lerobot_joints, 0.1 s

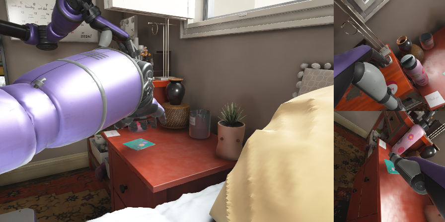R joints 34 54 -39 112 72 -56 -28, 682 -313 647, 12 3 -99, 44 89 8, 51, tips 97 182 130, 46 250 172, 8 268 178, -30 254 170, -70 218 146. L joints 84 31 -67 113 48 -99 70, 772 134 925, 0 0 -100, -100 0 0, 168, tips 26 19 216, 37 -182 218, 7 -183 219, -22 -184 213, -49 -181 180. Torso joints 333. Camera 398 -986 981, 49 84 -23, 86 -50 0
{"right_j1.pos": 34.4, "right_j2.pos": 54.3, "right_j3.pos": -38.9, "right_j4.pos": 112.4, "right_j5.pos": 71.7, "right_j6.pos": -55.8, "right_j7.pos": -28.1, "right_grip.pos": 30, "right_thumb_x.pos": 97.2, "right_thumb_y.pos": 181.7, "right_thumb_z.pos": 129.7, "right_index_x.pos": 46.2, "right_index_y.pos": 249.9, "right_index_z.pos": 171.6, "right_middle_x.pos": 7.8, "right_middle_y.pos": 268.2, "right_middle_z.pos": 178.2, "right_ring_x.pos": -30.5, "right_ring_y.pos": 253.6, "right_ring_z.pos": 170.3, "right_little_x.pos": -70.3, "right_little_y.pos": 217.7, "right_little_z.pos": 145.7, "left_j1.pos": 83.5, "left_j2.pos": 30.9, "left_j3.pos": -66.8, "left_j4.pos": 113.3, "left_j5.pos": 48.1, "left_j6.pos": -98.9, "left_j7.pos": 69.9, "left_grip.pos": 100, "left_thumb_x.pos": 26.4, "left_thumb_y.pos": 18.6, "left_thumb_z.pos": 216.2, "left_index_x.pos": 36.8, "left_index_y.pos": -182.5, "left_index_z.pos": 218.3, "left_middle_x.pos": 7.0, "left_middle_y.pos": -183.1, "left_middle_z.pos": 219.2, "left_ring_x.pos": -21.9, "left_ring_y.pos": -183.9, "left_ring_z.pos": 212.8, "left_little_x.pos": -49.0, "left_little_y.pos": -180.9, "left_little_z.pos": 179.9, "t1.pos": 332.8}

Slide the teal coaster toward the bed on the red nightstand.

{"right_j1.pos": 34.1, "right_j2.pos": 50.7, "right_j3.pos": -40.9, "right_j4.pos": 109.6, "right_j5.pos": 70.3, "right_j6.pos": -53.6, "right_j7.pos": -32.6, "right_grip.pos": 31, "right_thumb_x.pos": 97.2, "right_thumb_y.pos": 181.7, "right_thumb_z.pos": 129.7, "right_index_x.pos": 46.6, "right_index_y.pos": 253.3, "right_index_z.pos": 167.2, "right_middle_x.pos": 7.6, "right_middle_y.pos": 268.0, "right_middle_z.pos": 178.2, "right_ring_x.pos": -30.4, "right_ring_y.pos": 253.6, "right_ring_z.pos": 170.3, "right_little_x.pos": -69.3, "right_little_y.pos": 214.5, "right_little_z.pos": 148.6, "left_j1.pos": 83.5, "left_j2.pos": 30.8, "left_j3.pos": -66.7, "left_j4.pos": 113.1, "left_j5.pos": 48.3, "left_j6.pos": -99.0, "left_j7.pos": 69.8, "left_grip.pos": 100, "left_thumb_x.pos": 26.4, "left_thumb_y.pos": 18.6, "left_thumb_z.pos": 216.2, "left_index_x.pos": 36.8, "left_index_y.pos": -182.5, "left_index_z.pos": 218.3, "left_middle_x.pos": 7.0, "left_middle_y.pos": -183.1, "left_middle_z.pos": 219.2, "left_ring_x.pos": -21.9, "left_ring_y.pos": -183.9, "left_ring_z.pos": 212.8, "left_little_x.pos": -49.0, "left_little_y.pos": -180.9, "left_little_z.pos": 179.9, "t1.pos": 332.8}
